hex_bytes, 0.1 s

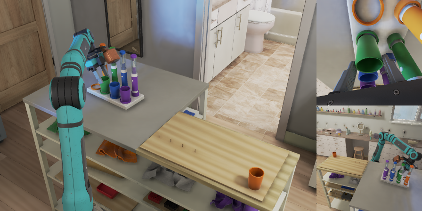R -287 871 1594, 38 90 -19, 42 1 91, 52. Base. Camera 1856, -1 55 84, 100 1 0

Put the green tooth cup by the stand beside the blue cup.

80A8018158008008008F6800800800
